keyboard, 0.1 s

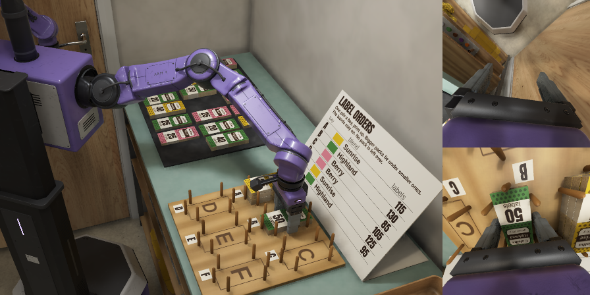R 172 944 902, 0 100 -1, -33 1 94, 69. L -593 896 1531, 0 100 0, -84 0 55, 94. Base. Camera 1831, 0 62 79, 100 0 0

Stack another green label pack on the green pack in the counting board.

R> r11 w1
